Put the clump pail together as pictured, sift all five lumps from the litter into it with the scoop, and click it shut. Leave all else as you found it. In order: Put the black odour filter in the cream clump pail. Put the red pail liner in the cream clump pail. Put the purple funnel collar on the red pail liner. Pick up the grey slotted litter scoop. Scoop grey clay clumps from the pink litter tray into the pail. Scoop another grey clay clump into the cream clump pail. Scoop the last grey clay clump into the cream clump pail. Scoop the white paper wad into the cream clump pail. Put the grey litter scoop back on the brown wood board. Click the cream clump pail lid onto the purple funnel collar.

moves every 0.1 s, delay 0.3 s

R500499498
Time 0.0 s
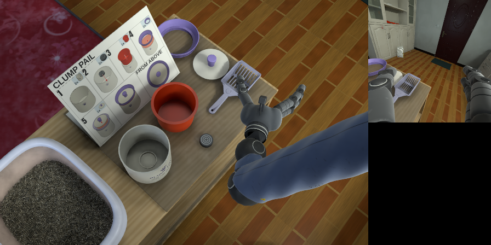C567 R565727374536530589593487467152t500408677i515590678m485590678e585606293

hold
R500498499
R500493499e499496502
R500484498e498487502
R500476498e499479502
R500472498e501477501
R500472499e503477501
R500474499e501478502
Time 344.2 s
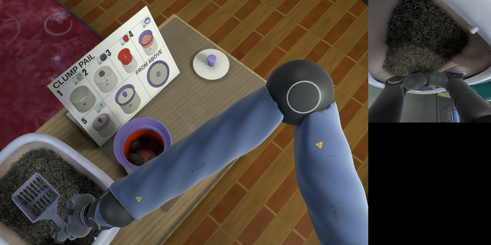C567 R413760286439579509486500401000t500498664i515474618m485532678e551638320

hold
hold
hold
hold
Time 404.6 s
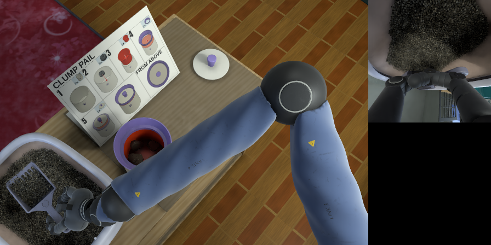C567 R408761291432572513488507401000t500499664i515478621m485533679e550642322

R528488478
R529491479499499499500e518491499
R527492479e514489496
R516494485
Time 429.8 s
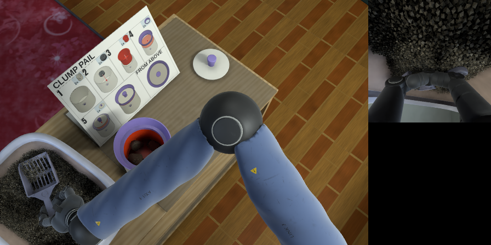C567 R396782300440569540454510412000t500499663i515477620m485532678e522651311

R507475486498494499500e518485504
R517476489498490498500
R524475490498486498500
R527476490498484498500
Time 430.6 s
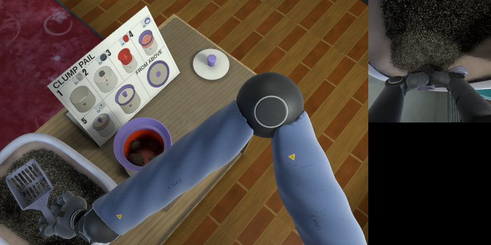C567 R404763291434572524474508404000t500498664i515477620m485532678e538640315

R529486482498492498500e531494508
R529488480498496498500e524492503
R529491478e519492500
R527492478e516492499
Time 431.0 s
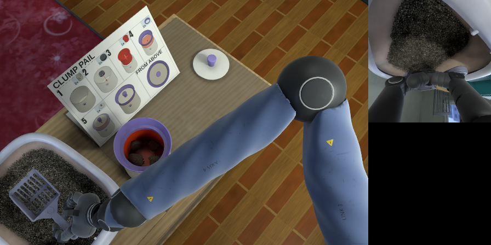C567 R417754284433574509492505400000t500498664i515477620m485532678e559635321

R517495485i500497498e510496500
R506498494i500495497e504500501
Ri500494496
R499499500500500499500i500495496
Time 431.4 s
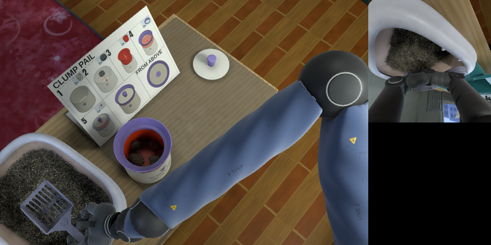C567 R428751276434575508493504400000t500498664i515476620m485532678e565631320

Ri500498497
Ri500501498
hold
hold
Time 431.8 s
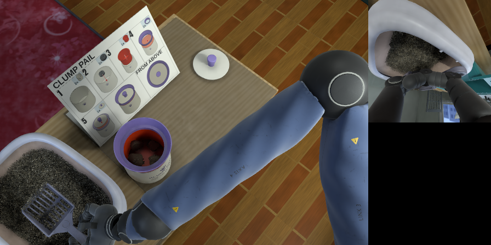C567 R428751277435575507493504400000t500498664i515472618m485532678e565631319

R493499489
R490499484
R506499506500500499500e511504507
R523498529499500499500e539509518
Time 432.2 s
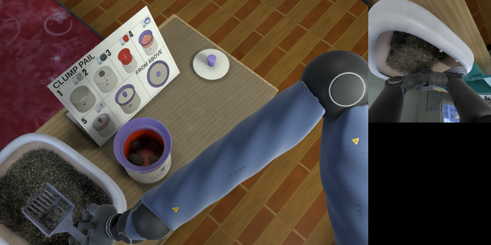C567 R428751276435575508493504400000t500498664i515473617m485532678e565630319

R509498507497500498500e511503506
R479500465496500496500e461494484
R481501471497500494500e471495488
R516500519497500494500e527506512
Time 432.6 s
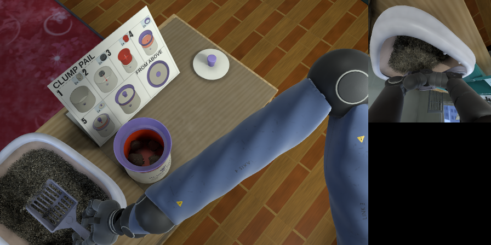C567 R431751281436576507493503400000t500498664i515473617m485532678e569631321

R529497534496500496500
R501497494496499497500
R474501461498499496500e456496482
R491501488500500497500e490498495
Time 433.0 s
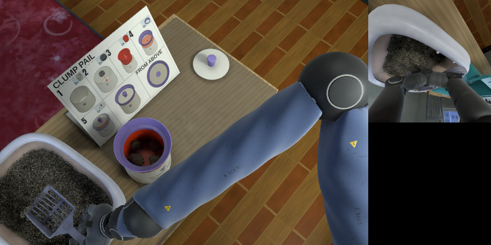C567 R432751280442581502493497400000t500498664i515473617m485532678e570631321

R524498532e541507517
R517497519e523506513
R482499471e467498488
R479501472e470497489
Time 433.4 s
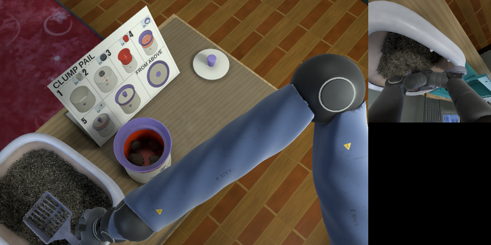C567 R430752277445583501493496400000t500498664i515473617m485532678e568630320

R512500518e526506512
hold
R499497493
R478500469e465497487
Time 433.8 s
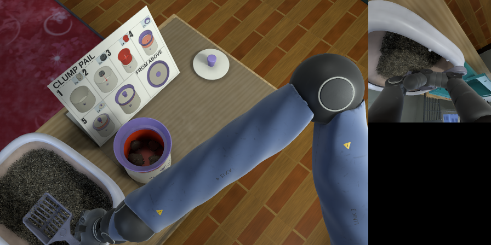C567 R427752273445583500493496400000t500498664i515473617m485532678e560629317

R487501484e486498494
R505498506e512502506
R511497510
hold
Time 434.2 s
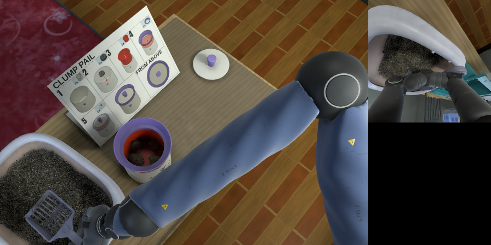C567 R427752273445583500494496400000t500498664i515473617m485532678e561629317

hold
hold
hold
hold
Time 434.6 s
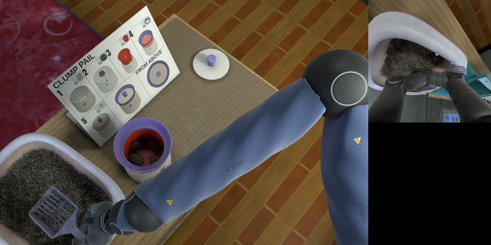C567 R430752276444583500494495400000t500498664i515473617m485532678e565630319

hold
hold
hold
hold
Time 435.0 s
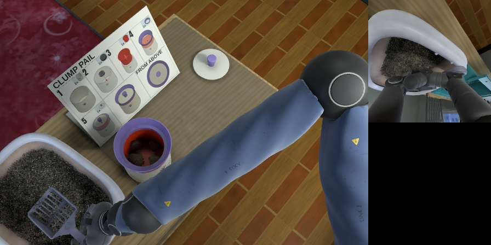C567 R429752275444583500494496400000t500498664i515473617m485532678e565630319

hold
hold
hold
hold
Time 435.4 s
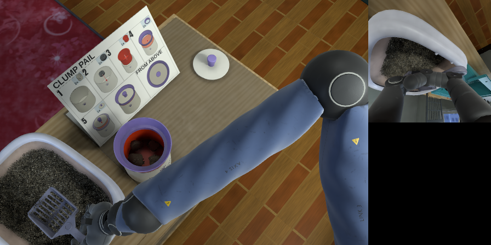C567 R429752275444583500494496400000t500498664i515473617m485532678e565630319

hold
hold
hold
hold
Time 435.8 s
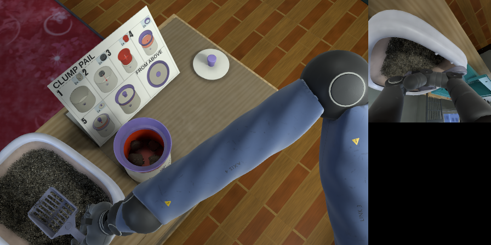C567 R429752275444583500494496400000t500498664i515473617m485532678e565630319

hold
hold
hold
hold
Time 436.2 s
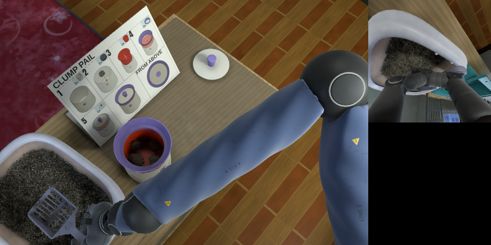C567 R429752275444583500494496400000t500498664i515473617m485532678e565630319

hold
hold
hold
hold
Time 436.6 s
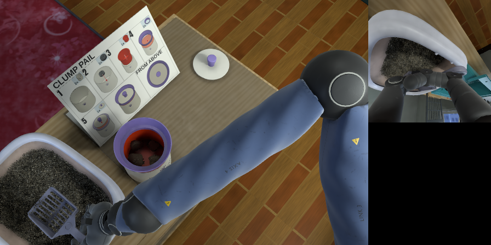C567 R429752275444583500494496400000t500498664i515473617m485532678e565630319

hold
hold
hold
hold
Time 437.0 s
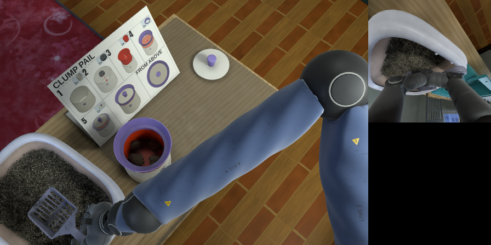C567 R429752275444583500494496400000t500498664i515473617m485532678e565630319

hold
hold
hold
hold
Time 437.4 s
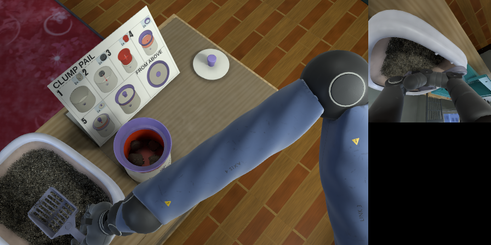C567 R429752275444583500494496400000t500498664i515473617m485532678e565630319

hold
hold
hold
hold
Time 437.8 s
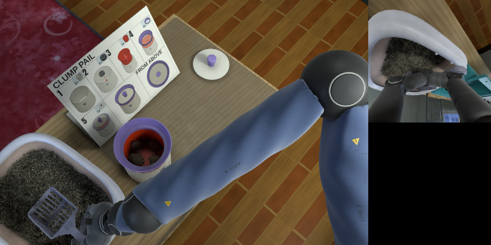C567 R429752275444583500494496400000t500498664i515473617m485532678e565630319

hold
hold
hold
hold
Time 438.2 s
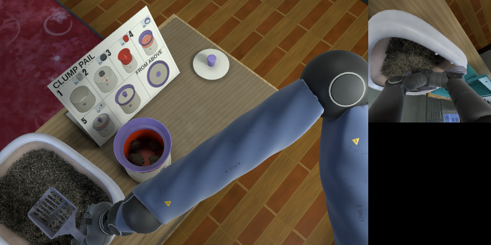C567 R429752275444583500494496400000t500498664i515473617m485532678e565630319

hold
hold
hold
hold
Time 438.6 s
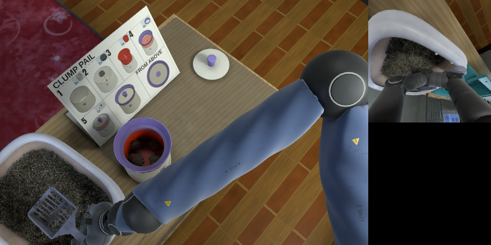C567 R429752275444583500494496400000t500498664i515473617m485532678e565630319

hold
hold
hold
hold
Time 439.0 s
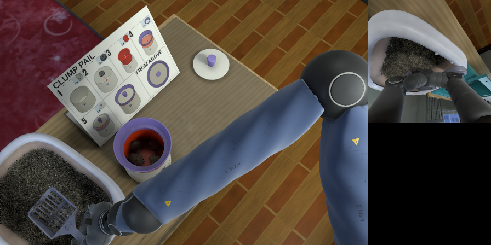C567 R429752275444583500494496400000t500498664i515473617m485532678e565630319

hold
hold
hold
hold
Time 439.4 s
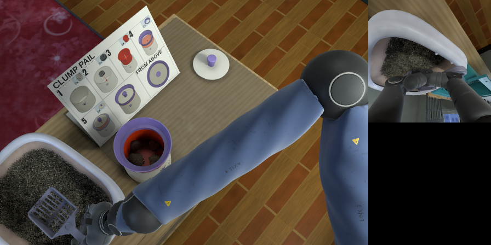C567 R429752275444583500494496400000t500498664i515473617m485532678e565630319

hold
hold
hold
hold
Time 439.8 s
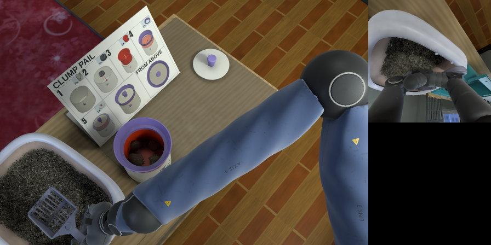C567 R429752275444583500494496400000t500498664i515473617m485532678e565630319

hold
hold
hold
hold
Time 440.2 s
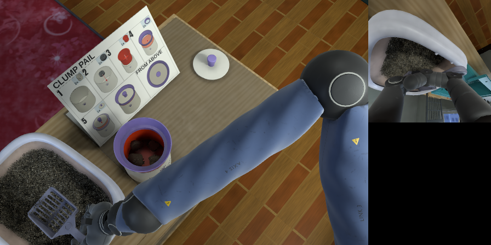C567 R429752275444583500494496400000t500498664i515473617m485532678e565630319

hold
hold
hold
hold
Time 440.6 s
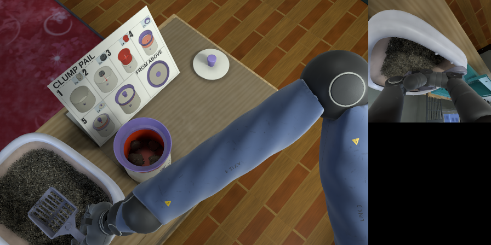C567 R429752275444583500494496400000t500498664i515473617m485532678e565630319

hold
hold
hold
hold
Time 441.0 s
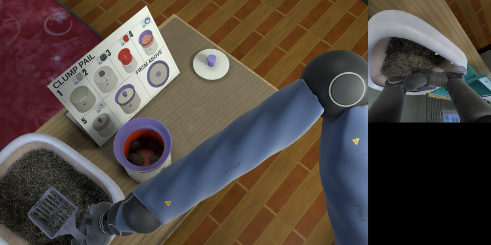C567 R429752275444583500494496400000t500498664i515473617m485532678e565630319

hold
hold
hold
hold
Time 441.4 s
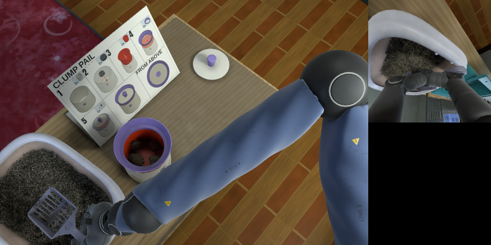C567 R429752275444583500494496400000t500498664i515473617m485532678e565630319

hold
hold
hold
hold
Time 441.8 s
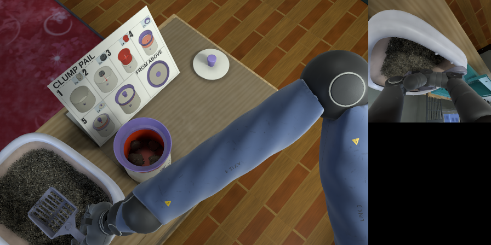C567 R429752275444583500494496400000t500498664i515473617m485532678e565630319

hold
hold
hold
hold
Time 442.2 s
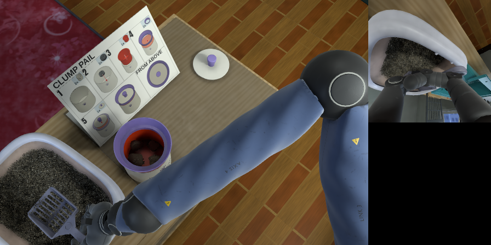C567 R429752275444583500494496400000t500498664i515473617m485532678e565630319

hold
hold
hold
hold
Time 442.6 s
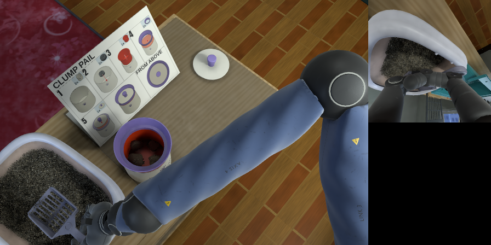C567 R429752275444583500494496400000t500498664i515473617m485532678e565630319

hold
hold
hold
hold
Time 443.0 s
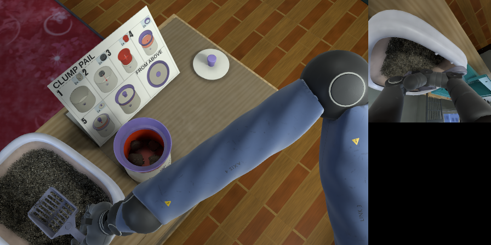C567 R429752275444583500494496400000t500498664i515473617m485532678e565630319

hold
hold
hold
hold
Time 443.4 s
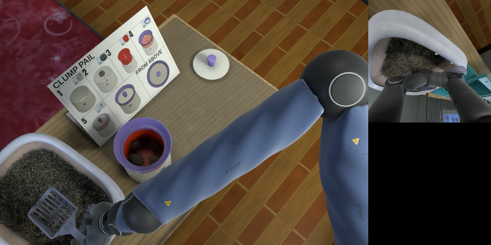C567 R429752275444583500494496400000t500498664i515473617m485532678e565630319

hold
hold
hold
hold
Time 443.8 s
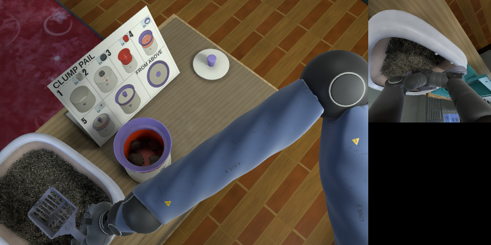C567 R429752275444583500494496400000t500498664i515473617m485532678e565630319

hold
hold
hold
hold
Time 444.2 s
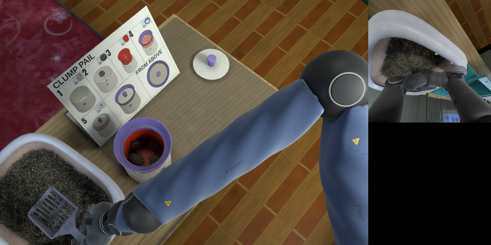C567 R429752275444583500494496400000t500498664i515473617m485532678e565630319

hold
hold
hold
hold
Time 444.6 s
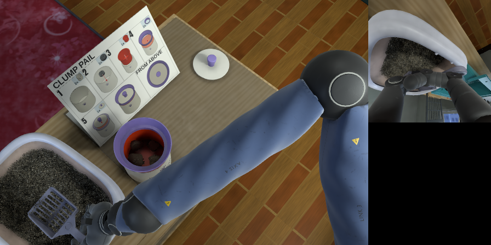C567 R429752275444583500494496400000t500498664i515473617m485532678e565630319

hold
hold
hold
hold
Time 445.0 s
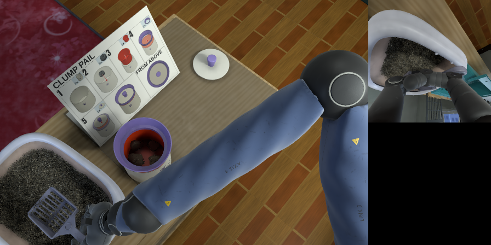C567 R429752275444583500494496400000t500498664i515473617m485532678e565630319

hold
hold
hold
hold
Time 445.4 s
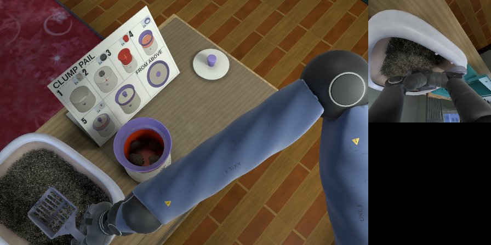C567 R429752275444583500494496400000t500498664i515473617m485532678e565630319

hold
hold
hold
hold
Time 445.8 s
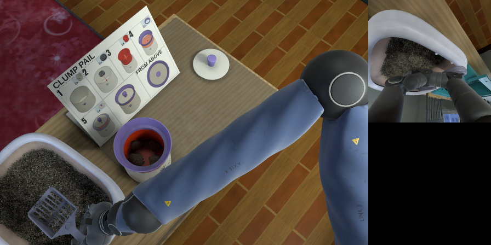C567 R429752275444583500494496400000t500498664i515473617m485532678e565630319

hold
hold
hold
hold
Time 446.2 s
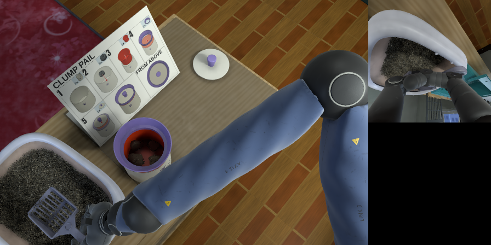C567 R429752275444583500494496400000t500498664i515473617m485532678e565630319

hold
hold
hold
hold
